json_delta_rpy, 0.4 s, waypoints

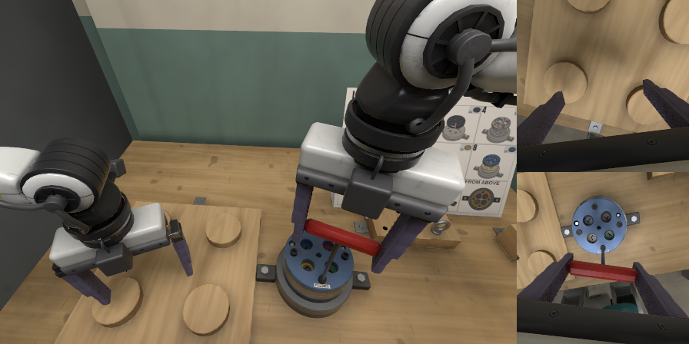R 327 -97 206, 0 0 -100, -37 -93 0, 95. L 326 203 71, 0 0 -100, 38 -92 0, 128. Base. Camera 153 3 502, 73 3 -68, 3 -100 0

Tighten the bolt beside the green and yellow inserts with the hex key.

{"right": {"position": {"x": 1.8, "y": 0.3, "z": 0.9}, "rotation": {"roll": 0.1, "pitch": 0.2, "yaw": -54.4}, "grip": 0.67}, "left": {"position": {"x": -0.1, "y": 0.1, "z": -0.1}, "rotation": {"roll": -0.1, "pitch": -0.1, "yaw": 0.0}}}
